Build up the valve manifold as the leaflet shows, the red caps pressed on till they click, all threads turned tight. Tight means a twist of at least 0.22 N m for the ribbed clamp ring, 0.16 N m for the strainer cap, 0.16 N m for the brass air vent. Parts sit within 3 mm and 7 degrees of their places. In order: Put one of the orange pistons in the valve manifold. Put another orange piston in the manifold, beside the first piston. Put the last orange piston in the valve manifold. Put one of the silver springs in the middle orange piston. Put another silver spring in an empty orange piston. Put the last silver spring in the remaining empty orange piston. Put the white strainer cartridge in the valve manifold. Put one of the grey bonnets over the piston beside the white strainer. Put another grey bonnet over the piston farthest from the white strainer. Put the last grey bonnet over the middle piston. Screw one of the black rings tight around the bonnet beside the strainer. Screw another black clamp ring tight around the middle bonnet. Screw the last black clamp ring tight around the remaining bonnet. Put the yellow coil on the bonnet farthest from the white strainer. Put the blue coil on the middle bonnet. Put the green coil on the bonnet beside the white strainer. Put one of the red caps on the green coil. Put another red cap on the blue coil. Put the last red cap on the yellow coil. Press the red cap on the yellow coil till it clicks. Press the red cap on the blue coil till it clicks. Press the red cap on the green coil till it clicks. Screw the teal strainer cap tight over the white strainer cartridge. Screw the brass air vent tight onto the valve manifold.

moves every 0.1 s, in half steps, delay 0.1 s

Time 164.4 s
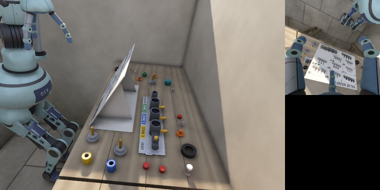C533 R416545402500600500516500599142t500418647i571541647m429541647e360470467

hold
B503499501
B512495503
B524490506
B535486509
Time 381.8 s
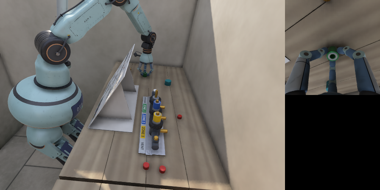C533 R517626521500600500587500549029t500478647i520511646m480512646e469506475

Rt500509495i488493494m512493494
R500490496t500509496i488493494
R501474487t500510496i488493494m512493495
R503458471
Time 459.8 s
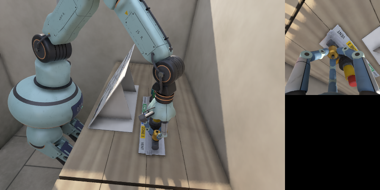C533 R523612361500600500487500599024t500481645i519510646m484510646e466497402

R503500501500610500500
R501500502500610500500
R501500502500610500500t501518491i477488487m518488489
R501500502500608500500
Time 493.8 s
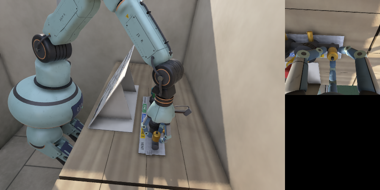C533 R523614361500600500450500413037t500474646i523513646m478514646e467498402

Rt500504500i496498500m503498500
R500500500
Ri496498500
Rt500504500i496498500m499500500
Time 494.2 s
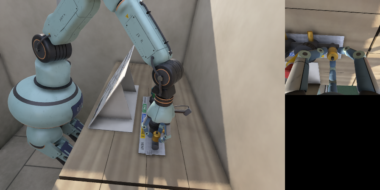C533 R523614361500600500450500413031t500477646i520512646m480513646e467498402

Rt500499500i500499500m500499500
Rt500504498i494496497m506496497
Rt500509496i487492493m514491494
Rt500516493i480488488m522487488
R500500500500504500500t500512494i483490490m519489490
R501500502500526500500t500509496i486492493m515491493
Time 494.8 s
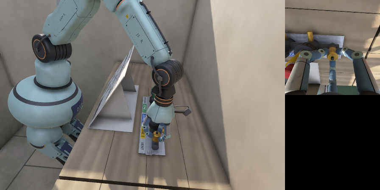C533 R523614361500600500450500414024t500481645i517509645m481511645e467498402

R501498502500552500500t500509496
R500498500500576500500t500510496i484493492m515489492
R500500500500590500500t500512495i481492490m517487490
R503500501500586500500t500514493i477493487m518484488
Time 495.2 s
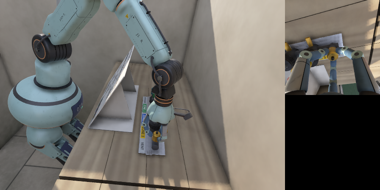C533 R523614361500600500423500436024t500481645i518507646m483513645e467498402

R501500502500574500500t500515493i476495487m517481488
R501498502500544500500t500514493i475498487m515478487
R501498502500516500500i474500488m514476488
Rm513475487
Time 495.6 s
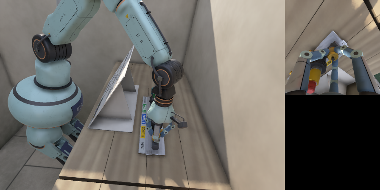C533 R523615361500600500402500482023t500482645i519503645m486517645e467498402

Ri473502487m512474487
R501498502500502500500
R501498502500514500500i473503487m512473487
R501498502500524500500
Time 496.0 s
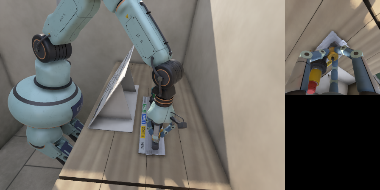C533 R523615361500600500401500483023t500482645i518504645m486516645e467498401

R501498502500520500500t501514493i472504487m512471486
hold
Rt501514493i472506487m511471486
hold
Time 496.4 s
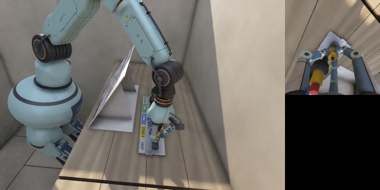C533 R523615361500600500400500495023t500482645i518504645m485516645e467498401

R501498504500502500500
R500498504500514500500
R500498504500526500500
R501498504500520500500
R501498504
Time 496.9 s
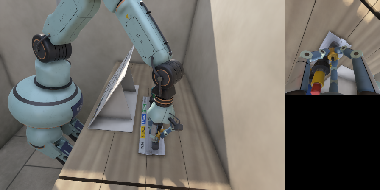C533 R523614360500600500400500504023t500482645i517506645m485516645e467498401

hold
hold
Rt501507497i487499495m510487494
R502498506500500500500t500499500i500499500m501500500
Rt500498500i502501500m498501500
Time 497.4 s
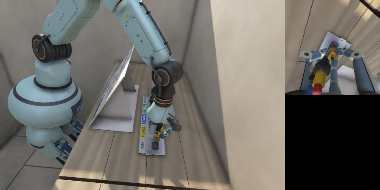C533 R523614360500600500400500507024t500481645i516508645m485516645e467498401

R501494504t500496500i503502500m496501500
R497478503t500489500i509507500m488503500
R490460502500502500500t500484501i514511500m483504501
R477442503i514510500m487502501
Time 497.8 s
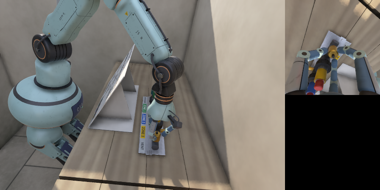C533 R523611361500600500400500507038t500474645i523512646m478518646e466497402

R468430502t500492501i508505501
R460422501i502501501
R458420502m499499500
R460422503m499499500
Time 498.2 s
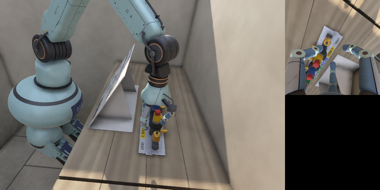C533 R515596361501600499400501508059t500463646i533519647m468520646e457488407

R466424501t500499500
R475436502
R485450500
R494472500
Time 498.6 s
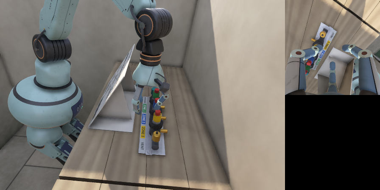C533 R508580362501600499400501508060t500462646i533519647m468519646e448481412

hold
hold
R502500499
hold
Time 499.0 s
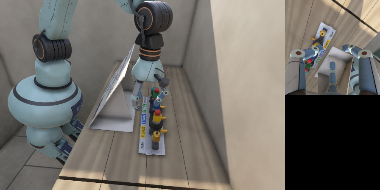C533 R508578362500600499400500508060t500462646i533519647m468519646e446480413

R500500500
hold
hold
hold
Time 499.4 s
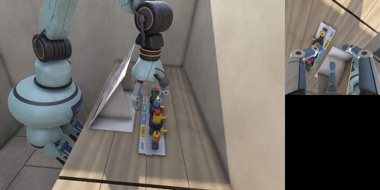C533 R508578362500600500400500508060t500462646i533519647m468519646e446480413

hold
hold
hold
hold
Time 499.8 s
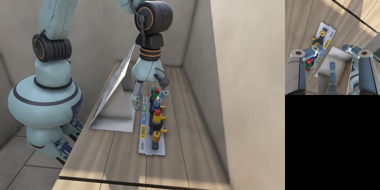C533 R508578362500600500400500508060t500462646i533519647m468519646e446480413

done
